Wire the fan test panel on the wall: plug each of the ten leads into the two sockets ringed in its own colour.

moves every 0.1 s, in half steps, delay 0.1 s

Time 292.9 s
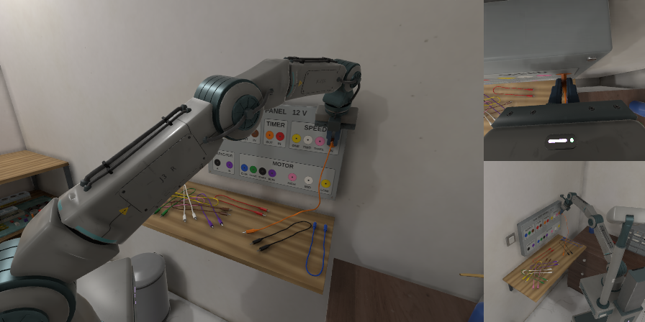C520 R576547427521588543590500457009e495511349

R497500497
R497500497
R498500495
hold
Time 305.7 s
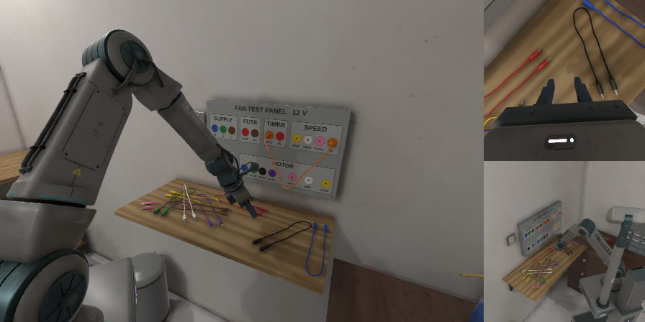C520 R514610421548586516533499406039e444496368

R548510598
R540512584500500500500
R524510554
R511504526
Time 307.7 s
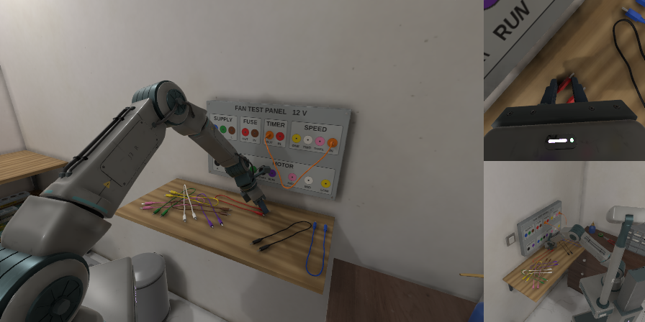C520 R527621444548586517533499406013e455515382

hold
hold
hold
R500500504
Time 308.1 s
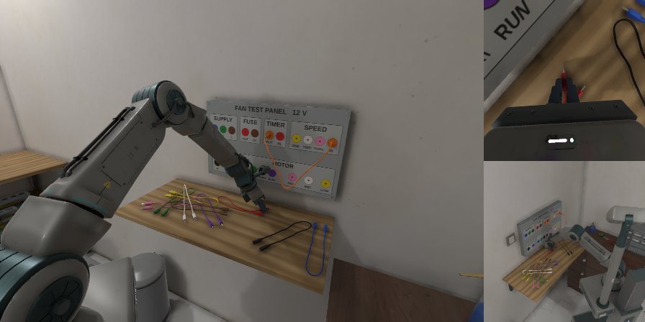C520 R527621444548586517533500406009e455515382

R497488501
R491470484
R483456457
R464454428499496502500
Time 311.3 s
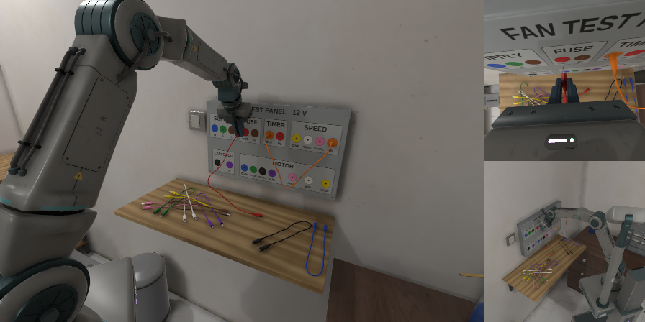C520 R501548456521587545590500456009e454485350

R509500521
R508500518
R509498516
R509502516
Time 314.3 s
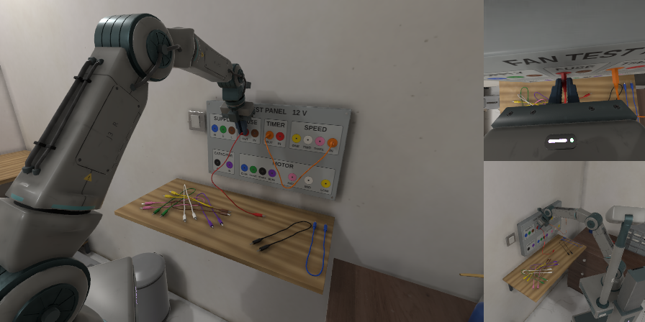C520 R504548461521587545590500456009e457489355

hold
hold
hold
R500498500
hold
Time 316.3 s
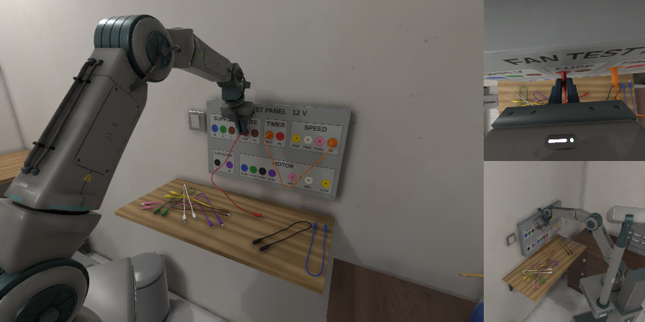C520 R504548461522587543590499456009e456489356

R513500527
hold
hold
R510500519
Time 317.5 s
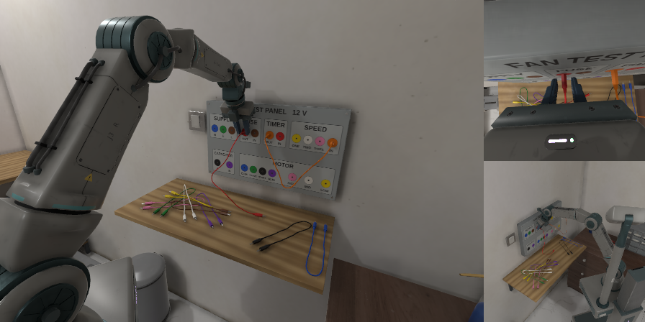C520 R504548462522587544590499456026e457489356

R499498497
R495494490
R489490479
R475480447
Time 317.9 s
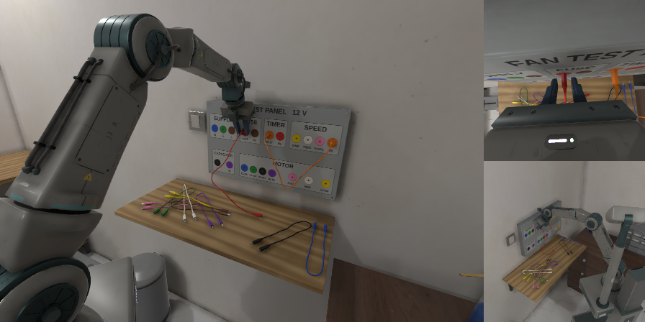C520 R504547461523587545590499456026e456489355

R462478416
R451480395
R446490385
R448502381497502501500
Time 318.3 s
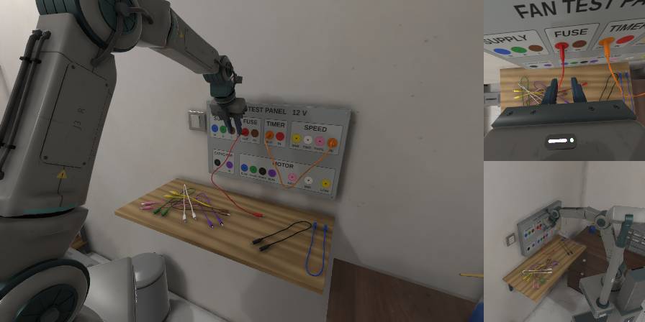C520 R495544444523586545590499456026e449479341

R452514380497508503500
R467540391493524506500
R486570404493542508500
R512600432492554510500
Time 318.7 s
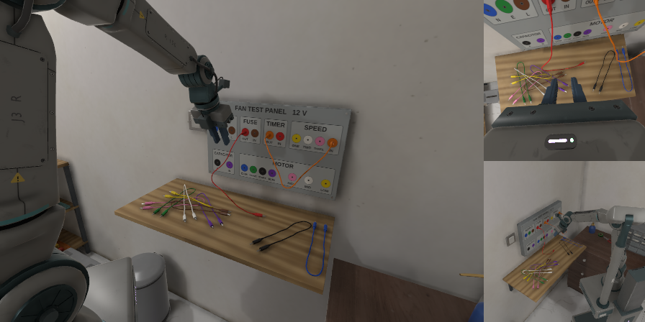C520 R487549420525588541584500446026e439472321

R529618453492558510500
R539626466493562506500
R541626471494562504500
R543622478496562500500
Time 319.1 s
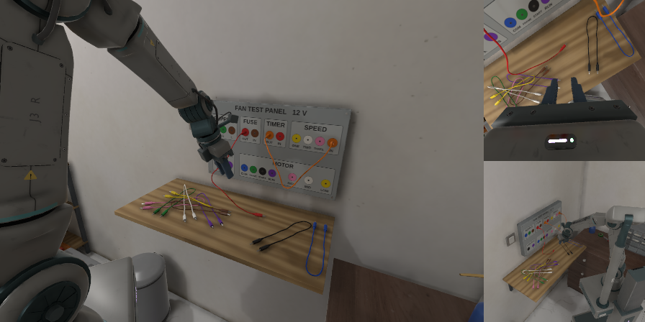C520 R492573410535591524555501416026e441473326

R549622489498564499500
R560622521500564496500e513566638
R572616552500560494500
R573598576501552492500
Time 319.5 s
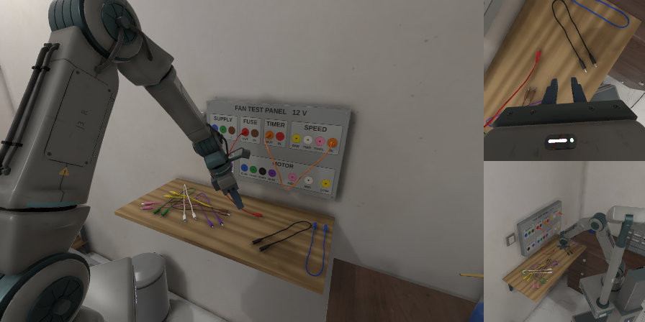C520 R504598411542590505513499401026e446483349

R570574585503540493500
R558546589502524494500
R546528585
R528512560503502499500
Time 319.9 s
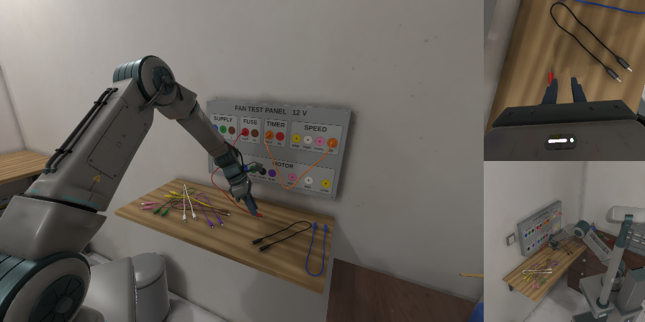C520 R517612428547588494488499401026e451503374

R514504529
R503498510502500501500
hold
hold
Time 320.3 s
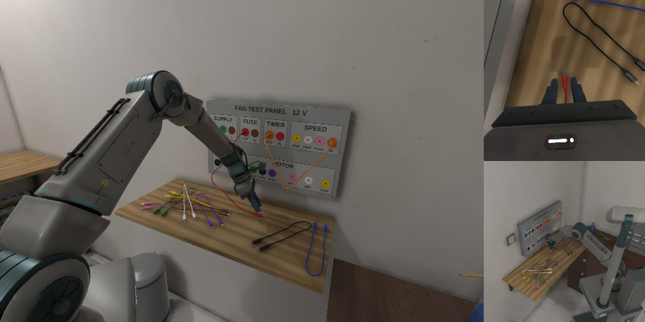C520 R520614434547588494488500401026e454510378

hold
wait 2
R500504500500500504500
R500508500501500509500
R501518498501500513500
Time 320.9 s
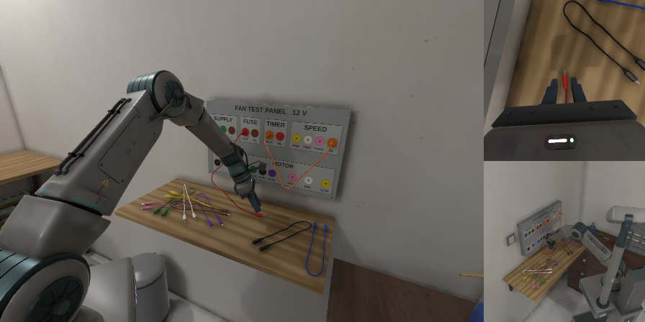C520 R520614434545589495488500401026e455510378

R499526497503500514500
R498530499503500510500
R500528500500500504500
R500520500
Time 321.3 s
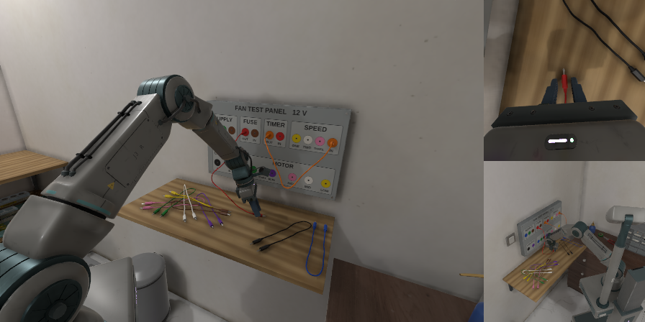C520 R520619434538593496488501401026e460511377

R500512500
hold
hold
R500504500500500500474
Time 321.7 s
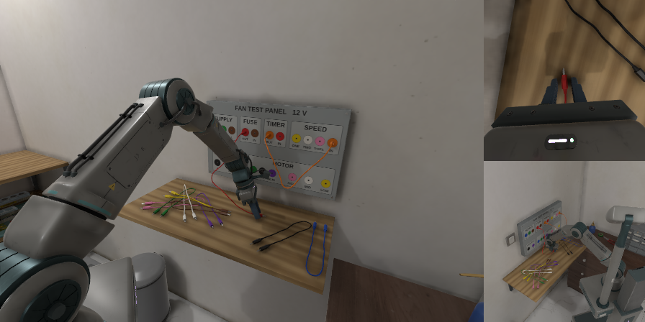C520 R520621434538593496488500401026e461513378

hold
hold
hold
hold
hold
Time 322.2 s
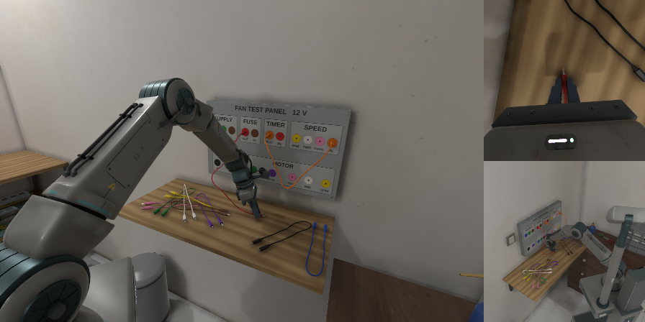C520 R520621434538593495488500401010e461513378

R502494501
R499484497
R491466479
R480456458500498500500
R470454428500492500500
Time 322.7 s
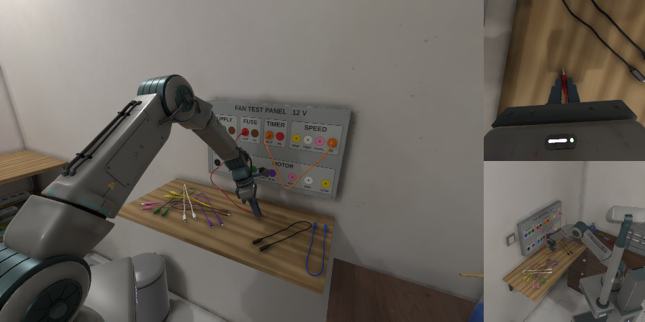C520 R519618432537593496488500401010e460510376

R462452406499482502500
R461430390500464504500
R466404390502446505500
R477384405504436501500
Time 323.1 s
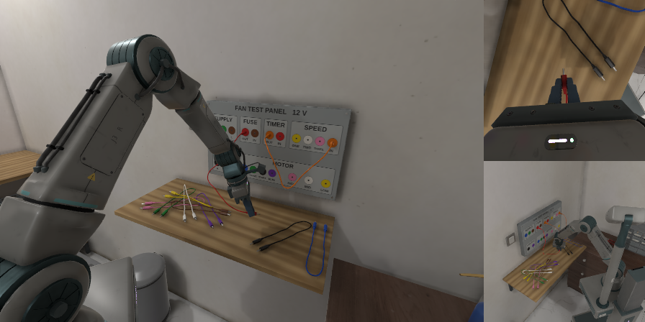C520 R512607415537593501502501400010e454492361

R487374428504434500500
R501370460506432496500
R512370481507432494500
R519370495506432490500
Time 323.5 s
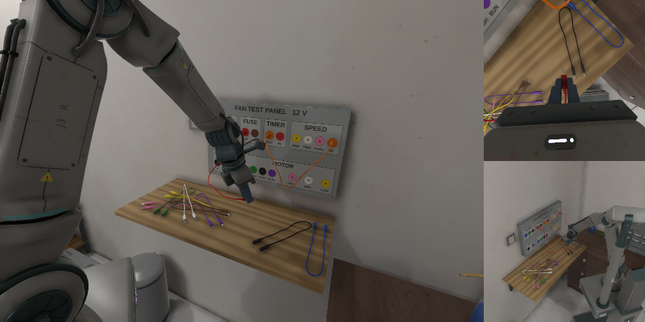C520 R508582399532593521547504412010e450476329

R521374506508434486500
R529388531510440485500
R540410558510448487500
R549446588505464491500
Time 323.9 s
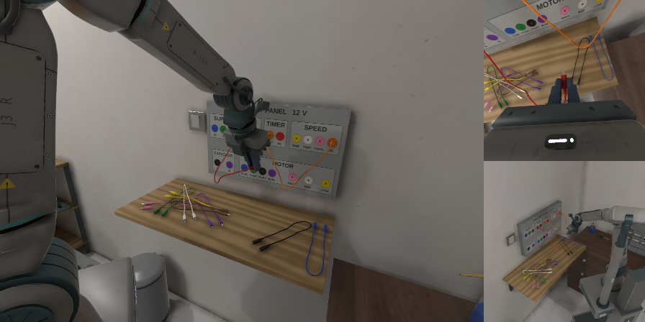C520 R512557401525588539581503442010e444472316

R556476605502482494500
R555494614
R553500613
R545502599
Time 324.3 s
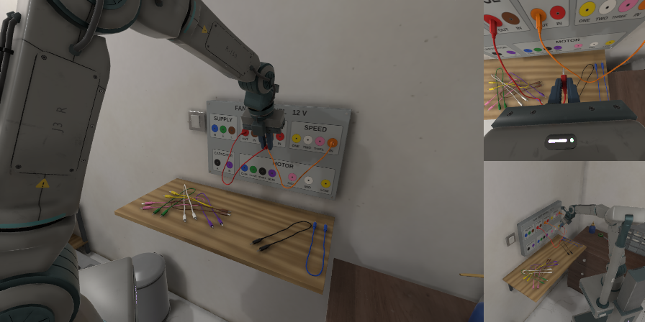C520 R523549421522587545590500456010e458477327

R538502579
R522500547
R509500521
R502498505
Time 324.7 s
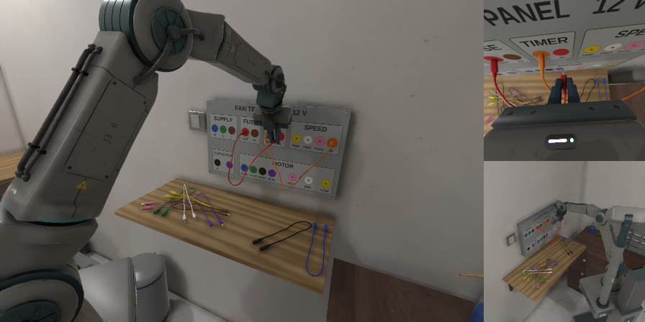C520 R531549437522587545590500456010e468485340

hold
hold
hold
hold
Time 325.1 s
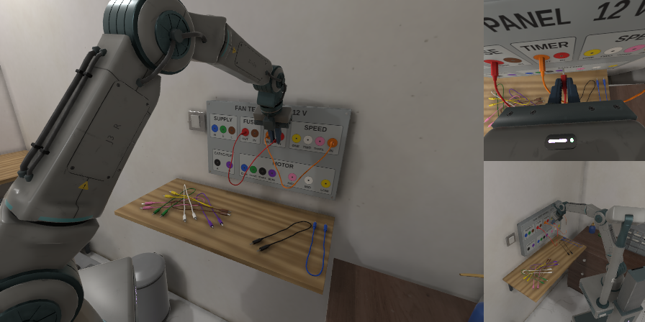C520 R532549438522586545590500456010e468486341

hold
R501500503
R502498505500498500500
R504498512
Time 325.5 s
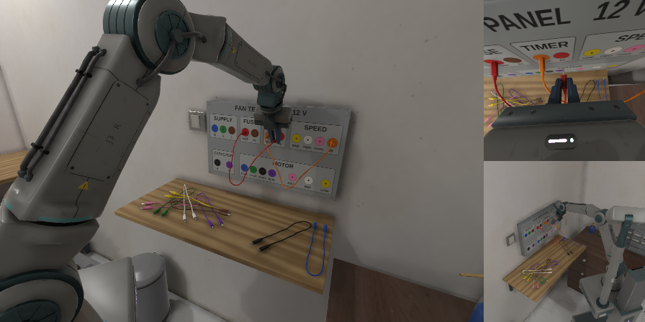C520 R532549438522586545590500456010e468486341

R507498516
R507498520
R509498521
R509500521
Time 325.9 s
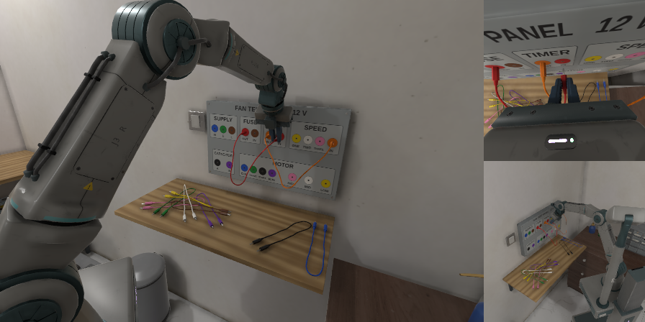C520 R533549441522586545590500457010e470488343

R510500519
R510500519
R509502521
R510502523500500500500
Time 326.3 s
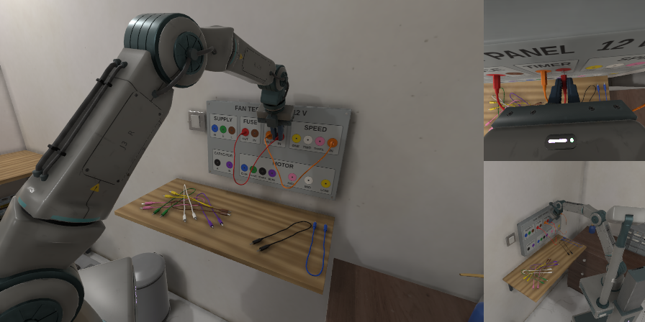C520 R535548445522587545590500457010e472491347

R512502524
R513502527
R510502523
hold
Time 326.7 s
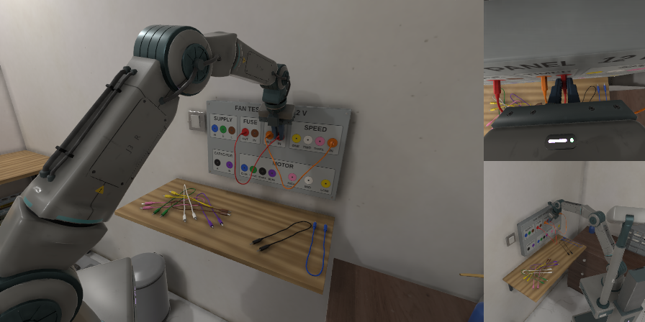C520 R536548447521588543590500457010e474494350

R509504521
R508504514
R504504506
R502504501
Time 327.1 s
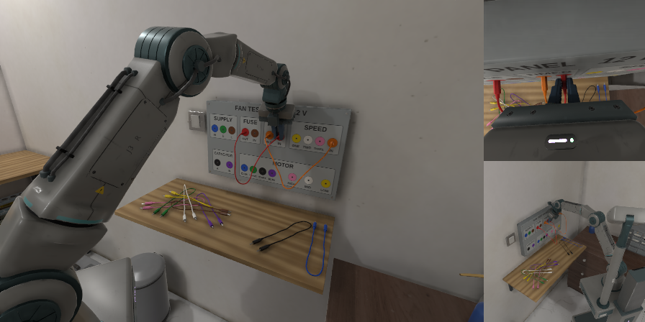C520 R536548447521588543590500457010e474494350

R499502497
hold
R499502497
hold
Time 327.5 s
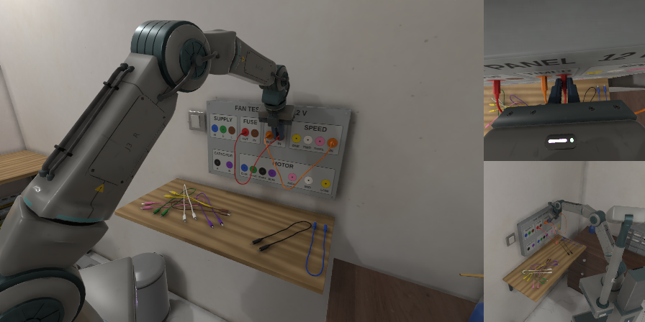C520 R536548447522586545590500457010e473492349

hold
R500502496500500500516
hold
hold
hold
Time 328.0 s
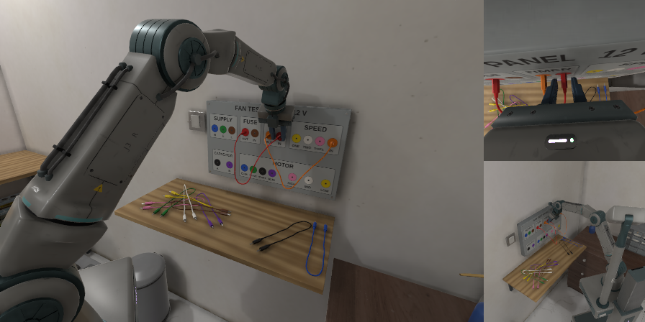C520 R535549446522587545590500457026e473492348

R499496497
R494492487
R481486465
R467480431500498500500
R452484402496490499500
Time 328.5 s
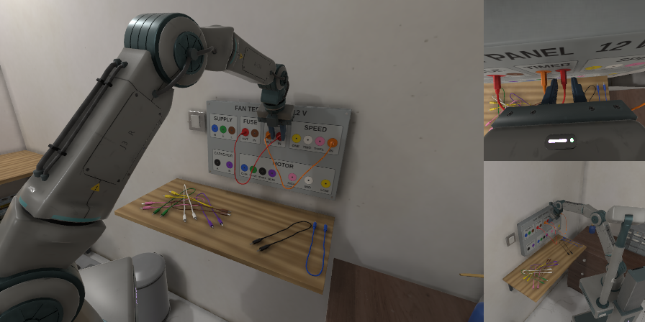C520 R534548443522587545590500457026e471489345

R443500381488480498500
R438526368480462496500
R433550358470440495500
R434568356465424495500
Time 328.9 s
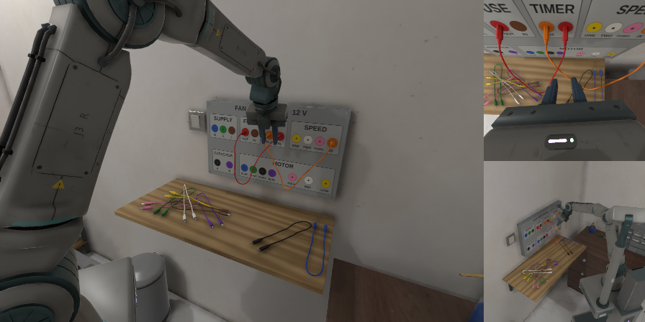C520 R523548420517589542595495470026e460478328

R436582368467412498500
R447590389469408503500
R462592416472406506500
R473592436477404510500
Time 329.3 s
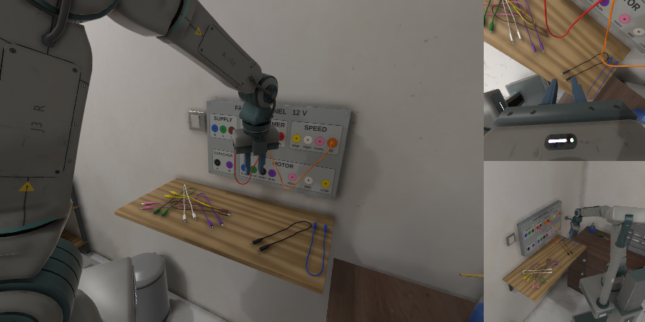C520 R509563393499597525595493529026e455474319

R479592444481404516500
R480590447486404520500e572532526
R482588446491406524500
R484586449495408528500
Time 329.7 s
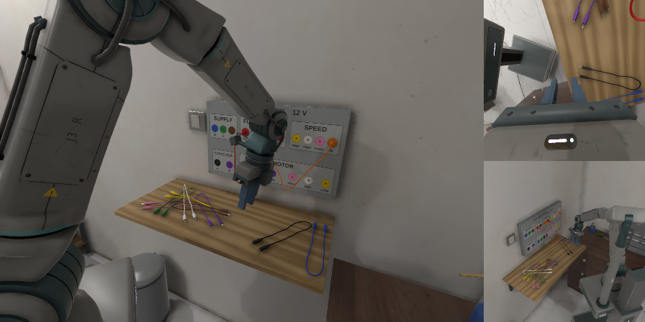C520 R504582381478598504555509583026e468479322

R488584453500410532500
R499582474505412536500
R515576506507416542500
R531564542508428540500
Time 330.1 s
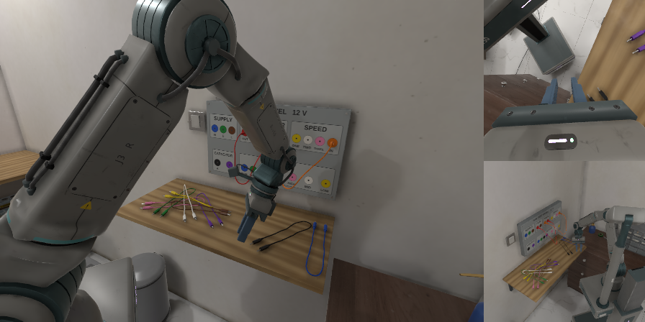C520 R502600372460590483490514598026e486491327

R540550569508446533500
R544536586507464522500
R545526593505482510500
R538518579503494503500
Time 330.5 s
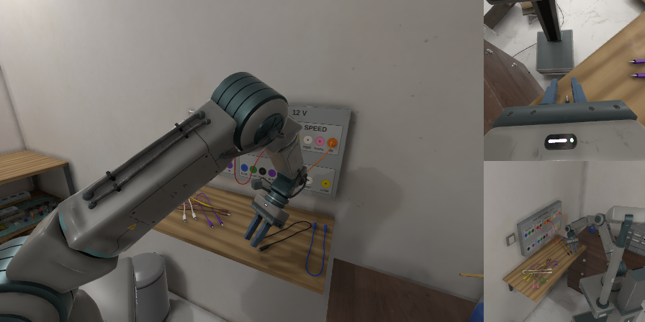C520 R510611384449580468449501586026e504515339

R523512552
R511506526
hold
hold
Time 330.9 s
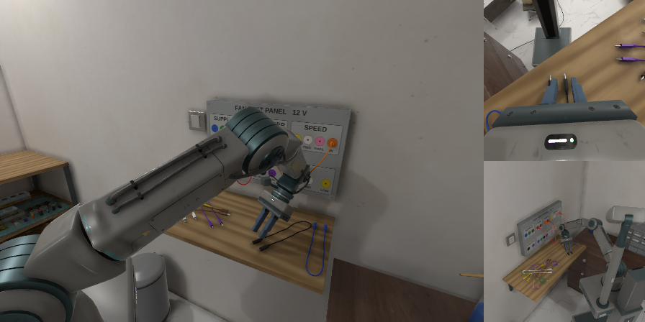C520 R516614396449580468446500584026e506526348

hold
hold
hold
hold
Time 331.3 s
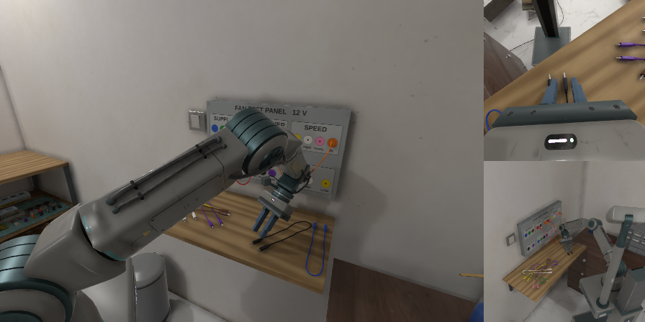C520 R516614397449580468446500584026e506526348

R500502500500498500500
R502506501
R501516503500496500500
R499524502
R499528502
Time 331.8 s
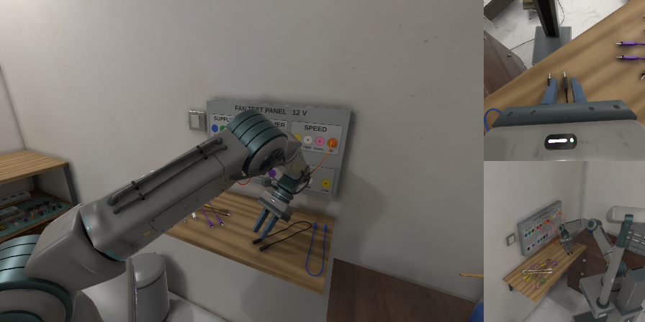C520 R516615397450580467445500584026e507527349

R500528500
R500522500
R500512500
hold
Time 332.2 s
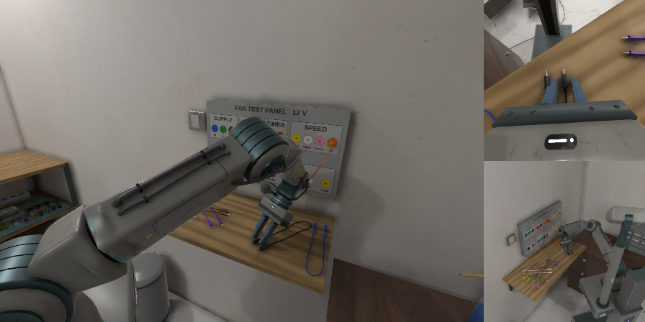C520 R516621397450580467445500583026e508530350

hold
R500504500500500500474
hold
hold
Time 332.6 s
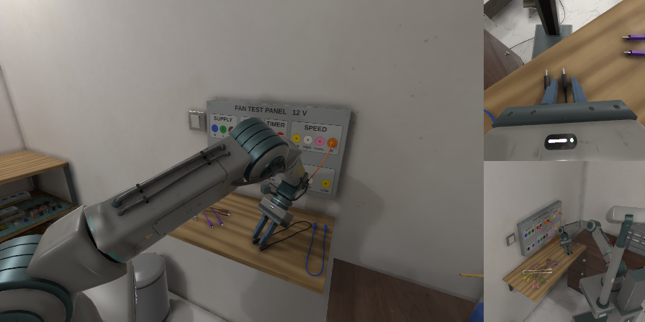C520 R516621397450580466445500583019e508531350

hold
hold
hold
R497494501
R497482501
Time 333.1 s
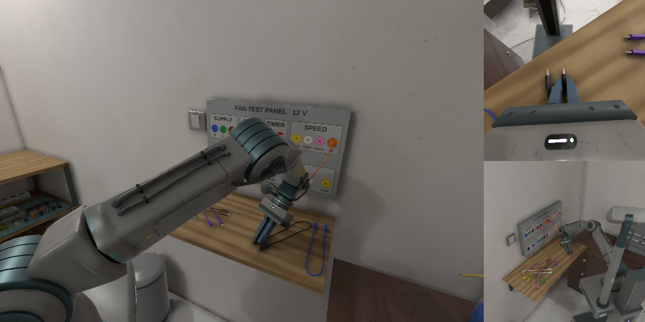C520 R516621397450580466445500583009e508531350

R500466500
R500458500
R497464501498506495500
R496474500497516490500
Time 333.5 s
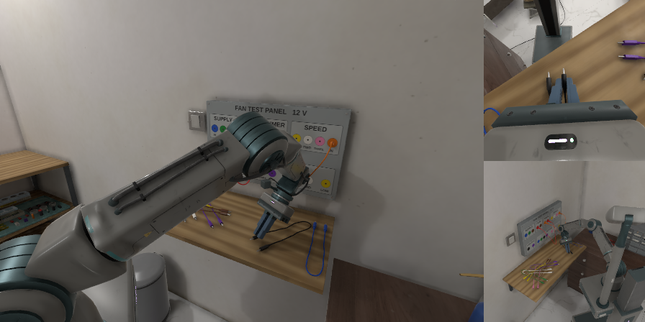C520 R516615397450580467445500583009e507527349

R490480503495534479500
R485482505495552468500
R477476508496568462500
R474472511496580460500e432402476
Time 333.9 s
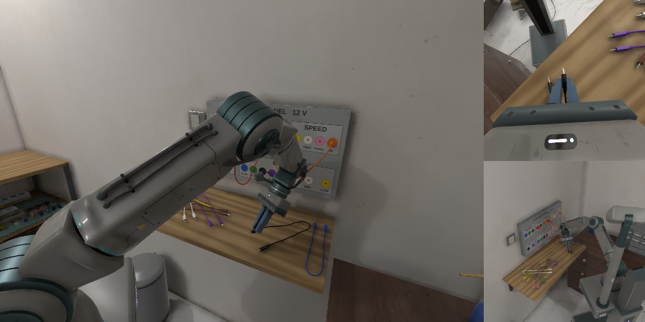C520 R514610398455586475465509593009e502517346

R473468513499588463500
R473466513502590467500
R476466512507592471500
R478466513511594476500
